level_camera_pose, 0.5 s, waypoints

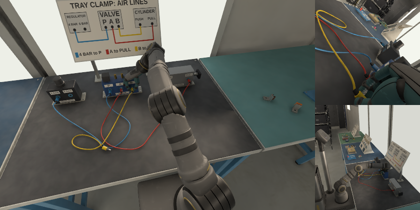R -127 497 540, -9 100 -2, -98 -9 -17, 7, tips 15 28 104, 19 48 106, 3 48 105. Base. Head -12 49. Camera 555, 0 75 66, 100 0 0
R468624385491600498402491483007t500500500i500500500m500500500 B500500500 E500500

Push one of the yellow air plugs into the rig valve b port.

R468624387491600498404491475000t502534481i496474486m501487494
